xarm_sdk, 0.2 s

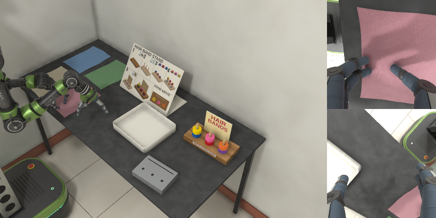R 420 -382 943, 0 0 -100, -71 71 0, 126, tips 0 -75 146, 12 75 147, -12 74 147. L 410 -50 796, -1 0 -100, 100 0 -1, 38, tips 0 26 144, 12 -32 146, -12 -26 145. Base. Camera -278 -1570 2214, 53 50 -69, 69 -73 0
right.set_servo_cartesian([419.8, -381.9, 943.4, -179.8, -0.1, -134.9])
right.set_gripper_position(850)
right.move_thumb(0.0, -75.4, 145.6)
right.move_index(11.5, 74.6, 146.9)
right.move_middle(-11.5, 74.2, 146.8)
left.set_servo_cartesian([410.1, -49.9, 796.3, -179.6, -0.3, 89.7])
left.set_gripper_position(254)
left.move_thumb(0.0, 26.0, 144.3)
left.move_index(11.5, -31.9, 145.9)
left.move_middle(-11.5, -25.8, 145.5)
base.move(0.0, 0.0, 0.0)

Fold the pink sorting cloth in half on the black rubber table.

right.set_servo_cartesian([420.1, -382.1, 943.2, -179.8, -0.1, -134.9])
right.move_thumb(0.0, -75.0, 145.6)
right.move_index(11.5, 73.9, 147.0)
right.move_middle(-11.5, 73.5, 146.9)
left.set_servo_cartesian([410.3, -49.5, 790.7, -180.0, -0.2, 89.8])
left.set_gripper_position(320)
left.move_thumb(0.0, 33.2, 146.1)
left.move_index(11.5, -29.7, 147.8)
left.move_middle(-11.5, -33.2, 147.6)
